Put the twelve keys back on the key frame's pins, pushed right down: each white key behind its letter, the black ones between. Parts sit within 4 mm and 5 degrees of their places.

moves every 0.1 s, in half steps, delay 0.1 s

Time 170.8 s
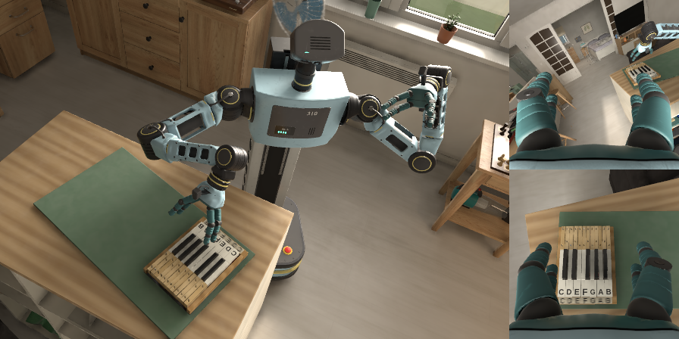C550 R486747404460577450422500563112t519434631i519566631m481566631r481434631e451736470 L632686471440508420429542557112t519566631i519434631m481434631r481566631e680754496

done
